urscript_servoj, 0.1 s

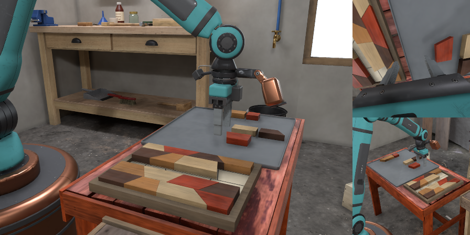R joints -14 21 107 0 52 18, 756 174 649, -1 -1 -100, 6 100 -1, 67. Camera 939 -603 926, -36 88 -30, 93 38 -1
servoj([-0.2471, 0.3661, 1.8693, -0.0049, 0.9083, 0.3086])
rq_move(99)

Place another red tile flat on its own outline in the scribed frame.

servoj([-0.3397, 0.4242, 1.7867, -0.0032, 0.9263, 0.4091])
